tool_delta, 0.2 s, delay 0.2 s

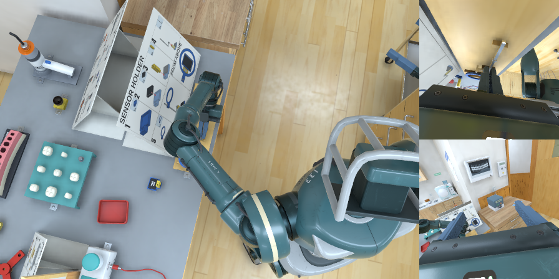R 478 862 513, -71 7 70, 70 0 72, 110. L -36 1356 421, -14 75 -64, 97 -1 -23, 3. Base. Camera 1385, -1 96 28, 100 1 0

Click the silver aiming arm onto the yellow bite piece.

R500500500 L457489481491523506497 B500500500
